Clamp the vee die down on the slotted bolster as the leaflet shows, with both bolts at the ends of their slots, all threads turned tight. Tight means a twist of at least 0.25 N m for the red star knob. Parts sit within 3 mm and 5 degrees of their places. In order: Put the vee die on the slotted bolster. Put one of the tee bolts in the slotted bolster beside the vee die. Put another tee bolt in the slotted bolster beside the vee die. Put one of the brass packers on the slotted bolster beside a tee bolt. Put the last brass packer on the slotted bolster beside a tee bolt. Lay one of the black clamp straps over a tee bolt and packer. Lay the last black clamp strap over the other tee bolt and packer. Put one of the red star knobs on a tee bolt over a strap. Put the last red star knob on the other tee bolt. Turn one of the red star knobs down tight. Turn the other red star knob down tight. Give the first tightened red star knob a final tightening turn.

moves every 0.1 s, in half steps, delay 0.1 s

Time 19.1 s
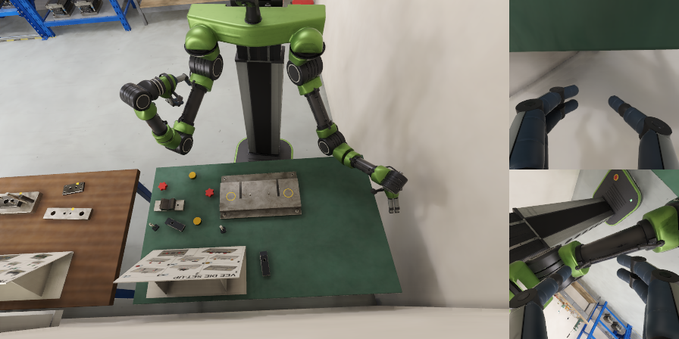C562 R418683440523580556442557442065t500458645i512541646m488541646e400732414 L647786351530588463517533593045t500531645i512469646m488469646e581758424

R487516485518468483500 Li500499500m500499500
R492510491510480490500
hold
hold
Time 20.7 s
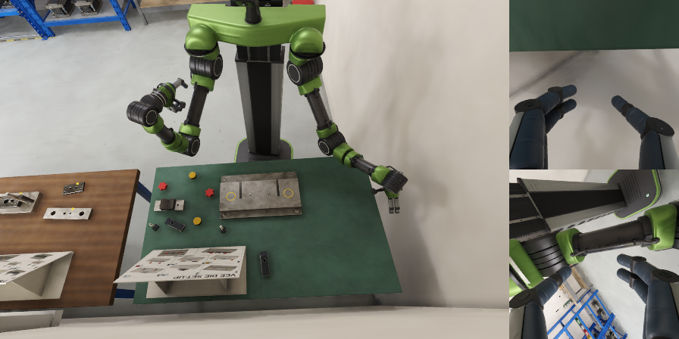C562 R415685438518572567459568439065t500458645i512541646m488541646e407739415 L647786352530588463517533593050t500534645i512467647m488467647e581758424

R486524476520460479500
R485524474519458478500
R485526474519458478500
R484528472519458478500
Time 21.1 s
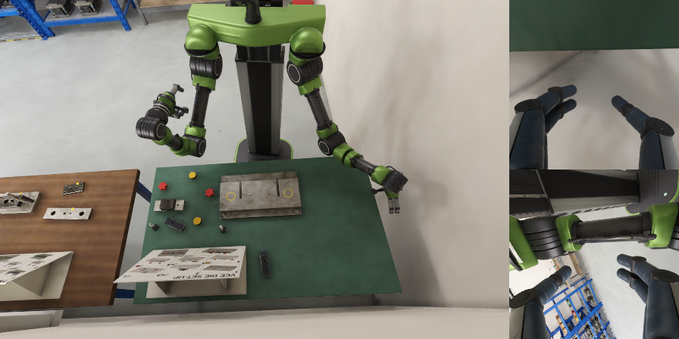C562 R413689434510562577480578440065t500458645i512541646m488541646e414744417 L647786351530588463517533593050t500534645i512467647m488467647e581758424

R484530470520458479500
R485530467519458478500
R485532467517458479500
R485532467517458479500
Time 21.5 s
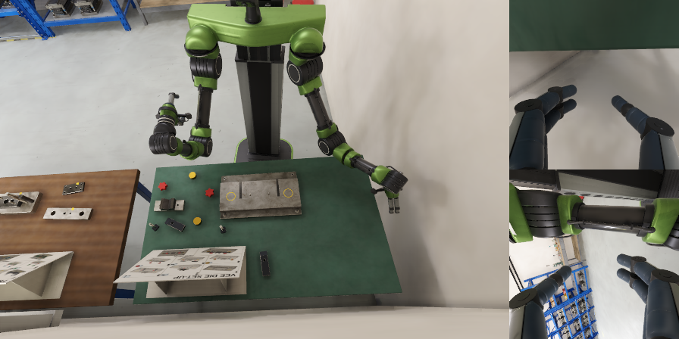C562 R410693429498553585504585447065t500458645i512541646m488541646e421750420 L647786351530588463517533593050t500534645i512467647m488467647e581758424

R484534465517456479500
R484536462519456478500
R484538462517458476500
R485538460517458476500
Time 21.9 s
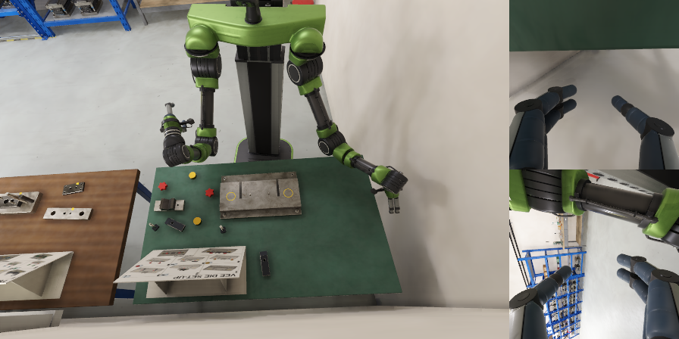C562 R408698423484545588525588460065t500458645i512541646m488541646e427754423 L647786351530588463517533593050t500534645i512467647m488467647e581758424

R485538460516458477500
R485538460516458477500
R486540459516458477500
R485540457516458477500
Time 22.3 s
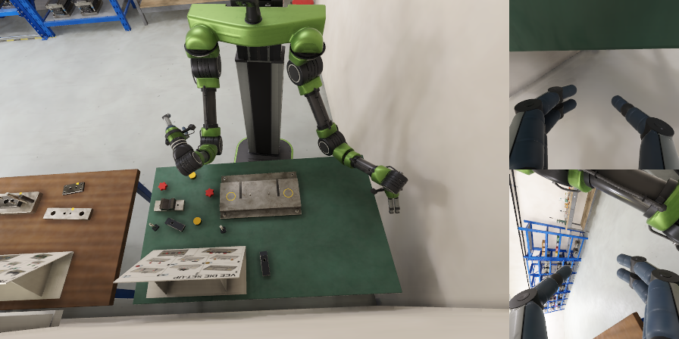C562 R405704416469539586545586477065t500458645i512541646m488541646e433757426 L647786351530588463517533593050t500534645i512467647m488467647e581758424

R485542457516456477500
R485542457516456477500
R485542457517458476500
R487542456517458476500
